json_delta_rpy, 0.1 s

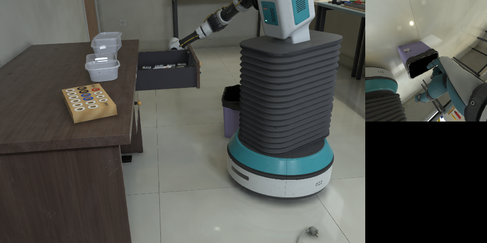R 113 -623 501, -44 77 -46, -47 -64 -61, 61, tips 15 -5 124, 15 98 125, 6 44 74, -10 40 66, -22 39 60. Base. Camera 1290 1174 1141, -45 -78 -42, -86 51 -3

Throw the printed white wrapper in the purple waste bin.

{"arm": {"position": {"x": 21.4, "y": -1.6, "z": 17.5}, "rotation": {"roll": 3.4, "pitch": -3.3, "yaw": 4.9}}}
